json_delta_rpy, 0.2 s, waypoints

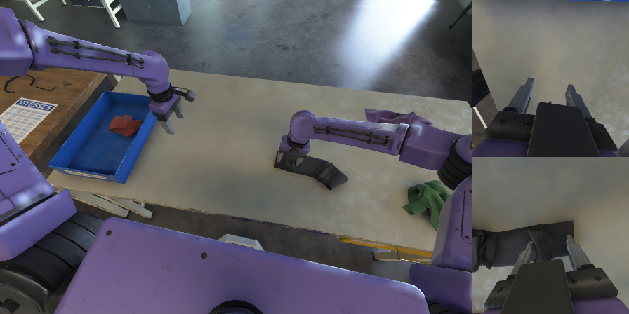R 495 -121 840, -1 -3 -100, 7 100 -3, 62. L 489 312 967, 0 -1 -100, 99 -12 0, 66. Base. Head 12 60. Camera 115 13 1466, 49 10 -87, 20 -98 0

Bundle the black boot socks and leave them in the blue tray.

{"right": {"position": {"x": 0.3, "y": -0.6, "z": -9.0}, "rotation": {"roll": 0.3, "pitch": -0.3, "yaw": 0.0}}, "left": {"position": {"x": 0.3, "y": 0.8, "z": 0.0}, "rotation": {"roll": -0.1, "pitch": 0.1, "yaw": 0.3}}, "base": {"forward": -0.6, "left": 0.0, "turn_left": 0.0}, "head": {"pan": -0.5, "tilt": -0.6}}
